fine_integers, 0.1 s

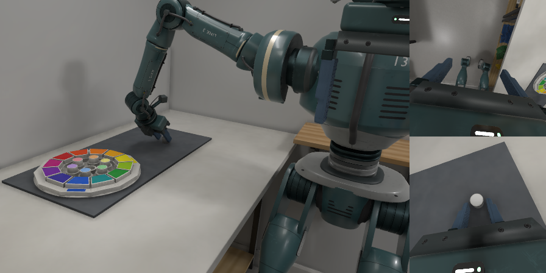R -24 -638 813, -68 0 -74, -2 100 2, 40. L 478 51 1126, 0 0 -100, 0 -100 0, 110. Base. Camera 874 62 1215, -82 -48 -32, -52 85 7
-2429,-63777,81301,281,-23991,-146,4040,47766,5122,112629,31414,-4,-6,11000,0,0,0

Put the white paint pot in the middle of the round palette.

-2020,-63820,81902,279,-23998,-148,4040,47764,5117,112633,31415,-6,-3,11000,3,2,-1
